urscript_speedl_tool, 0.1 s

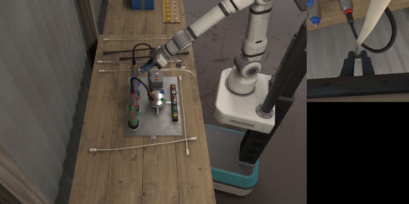R -47 900 929, -77 61 -17, 7 -20 -98, 14. Base. Camera 2057, 0 77 63, 100 0 0

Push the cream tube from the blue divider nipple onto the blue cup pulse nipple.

speedl(in_tool([0.025, -0.010, 0.012, 0.11, 0.10, -0.16]), a=5)
rq_move(255)
set_base([0.000, 0.000, 0.00])
